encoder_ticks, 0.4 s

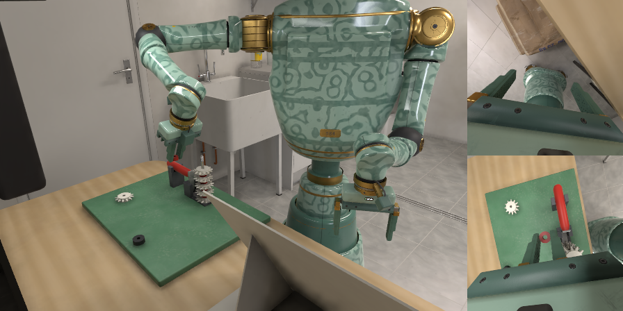R joints 99 72 -118 118 113 -114 31, 321 -428 165, -23 -36 -90, -82 57 -1, 21. L joints 19 -4 -26 94 56 -140 80, 403 81 30, 0 0 -100, 0 -100 0, 110. Torso joints 389. Camera 1134 -51 538, -89 -22 -40, -23 97 -4
3177,2871,705,3395,3338,745,2398,21,2262,2001,1756,3120,2687,459,2962,110,389

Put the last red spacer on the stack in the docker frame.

3220,2769,701,3474,3447,702,2576,17,2261,2000,1756,3121,2687,459,2963,110,389
